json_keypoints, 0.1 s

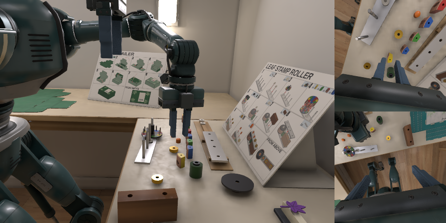R 317 -153 305, 0 0 -100, 0 -100 0, 110. L 475 -68 93, 0 -1 -100, 97 25 -1, 24. Base. Camera 410 -676 328, 5 96 -28, 100 -4 3
{"right": {"points": [317.4, -153.4, 424.9, 317.4, -88.5, 304.9, 317.3, -218.5, 305.0]}, "left": {"points": [475.6, -67.1, 213.5, 496.3, -62.2, 93.3, 453.8, -73.3, 93.6]}, "base": [0.0, 0.0, 0.000]}

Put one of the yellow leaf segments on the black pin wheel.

{"right": {"points": [317.4, -153.2, 424.8, 317.4, -88.2, 304.8, 317.3, -218.2, 304.9]}, "left": {"points": [480.6, -80.4, 195.9, 502.6, -76.6, 75.9, 459.8, -86.1, 75.8]}, "base": [-0.2, -0.1, 0.000]}
